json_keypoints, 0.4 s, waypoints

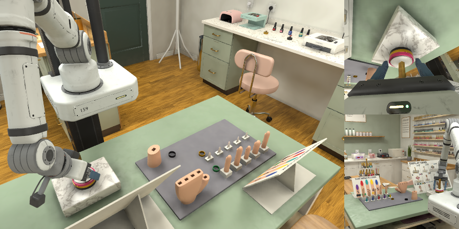R 445 -150 930, -33 41 -85, -77 -64 0, 76. Base. Camera 975 -214 1478, -66 48 -58, 59 81 0
{"arm": {"points": [485.1, -198.9, 1031.9, 481.9, -119.2, 930.2, 407.8, -180.3, 929.9]}, "base": [0.0, 0.0, 0.000]}

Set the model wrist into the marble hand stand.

{"arm": {"points": [488.0, -188.2, 1104.6, 476.3, -115.9, 1002.3, 417.9, -164.6, 1002.8]}, "base": [0.0, 0.1, -0.001]}
